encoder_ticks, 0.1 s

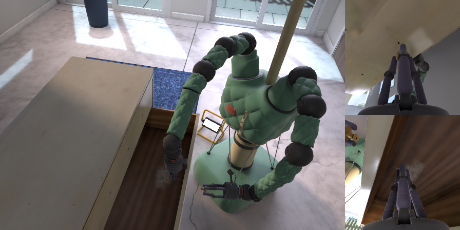R joints -15 82 14 41 -18 53 -77, 623 84 583, -8 7 -99, 96 26 -6, 5. L joints 47 78 30 67 -83 -79 158, 515 193 538, 81 -59 2, 58 79 19, 30. Torso joints 101. Camera 1100 679 1692, -43 -59 -68, -83 56 5
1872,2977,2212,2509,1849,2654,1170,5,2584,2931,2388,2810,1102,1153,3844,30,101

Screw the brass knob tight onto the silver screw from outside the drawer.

1878,3037,2203,2472,1843,2636,1170,0,2584,2931,2388,2810,1101,1152,3844,0,101
